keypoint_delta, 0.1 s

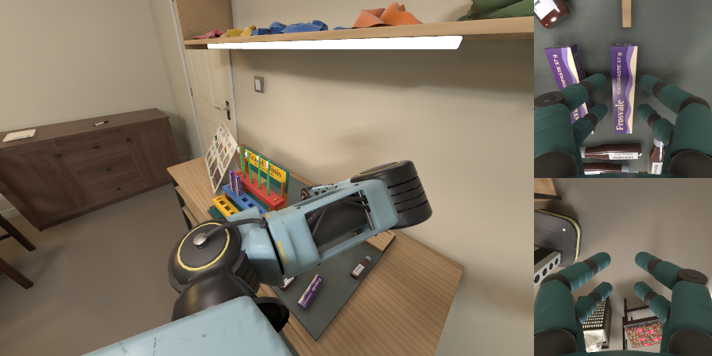R 472 331 -478, 2 100 -1, 58 -2 -81, 24, tips 19 -20 131, 19 20 131, -19 20 131, -19 -20 131. L 148 608 469, -1 100 0, 62 0 -79, 33, tips 18 25 131, 19 -25 131, -19 -25 131, -19 25 131. Base. Head 70 34. Camera 647, 0 56 83, 100 0 0

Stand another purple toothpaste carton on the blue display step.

R500500500497501503503501496i500500500m500500500r500499500 L500509499497500505503500498t500500500i500500500m500500500r500501500 B500500500
